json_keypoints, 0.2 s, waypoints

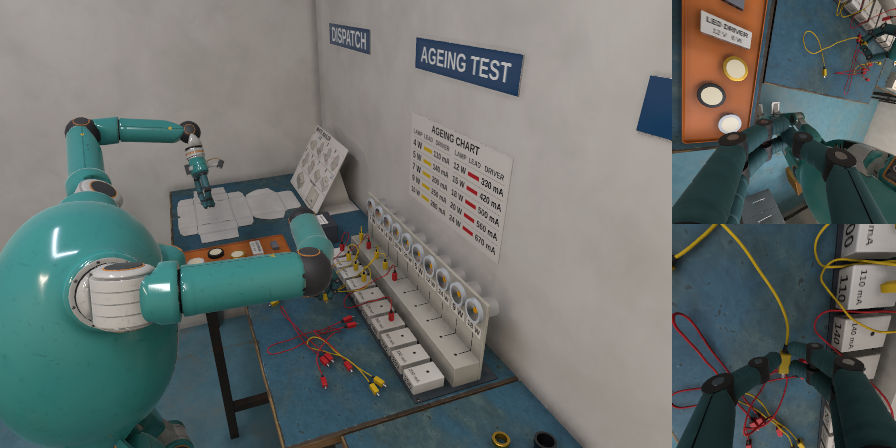R 528 -39 71, 17 -7 -98, 96 -20 18, 6, tips 0 -11 143, 12 12 145, -12 12 145. L 360 395 231, -2 -51 -86, -3 -86 51, 0, tips 0 6 144, 12 -2 146, -12 -3 146. Base. Camera 36 -984 824, 44 78 -45, 86 -51 -3
{"right": {"points": [507.6, -30.7, 189.0, 515.2, -36.8, 68.7, 540.3, -42.1, 73.4], "thumb": [0.0, -11.2, 143.1], "index": [11.5, 11.9, 144.9], "middle": [-11.5, 12.1, 145.2]}, "left": {"points": [362.6, 456.4, 333.9, 359.9, 386.5, 235.9, 360.5, 403.6, 225.7], "thumb": [0.0, 5.5, 144.5], "index": [11.5, -2.5, 146.0], "middle": [-11.5, -2.6, 146.2]}, "base": [0.0, 0.0, 0.000]}

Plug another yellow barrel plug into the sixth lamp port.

{"right": {"points": [499.3, -41.1, 216.3, 535.8, -49.9, 101.8, 552.4, -57.9, 109.5], "thumb": [0.0, -5.3, 140.9], "index": [11.5, 6.9, 143.4], "middle": [-11.5, 7.1, 143.7]}, "left": {"points": [362.3, 455.6, 333.5, 359.8, 385.7, 235.4, 360.5, 403.4, 225.0], "thumb": [0.0, 4.1, 144.4], "index": [11.5, -2.3, 145.5], "middle": [-11.5, -2.2, 145.6]}, "base": [-0.1, -0.3, 0.000]}
